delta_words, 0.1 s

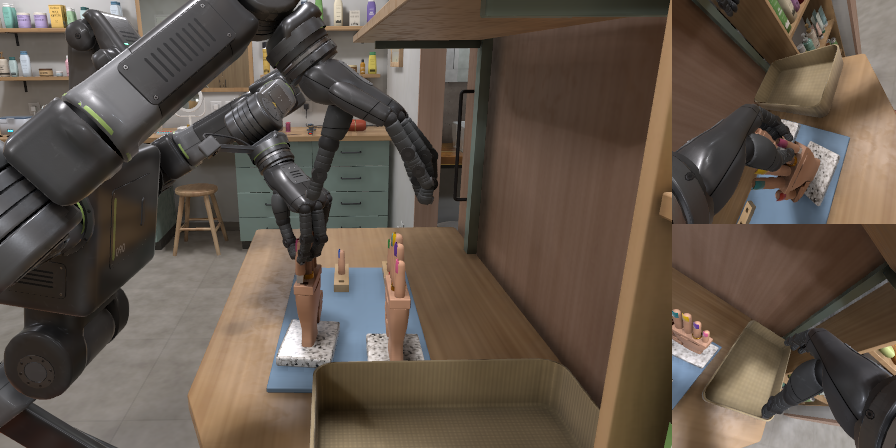R 33 130 542, 1 100 -1, 100 -1 -5, 96, tips 15 -12 123, 21 106 124, 4 106 125, -13 107 122, -28 104 102. L -59 280 748, 3 100 -1, -74 2 67, 8, tips 15 -36 125, 24 -59 125, 6 -58 126, -10 -43 57, -22 -42 52. Camera 475, 0 30 95, 100 1 0

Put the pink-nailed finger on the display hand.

R right 0 L right 1 down 1 away 1 close 8t500494499i499503499m500503499r500500500l500500500
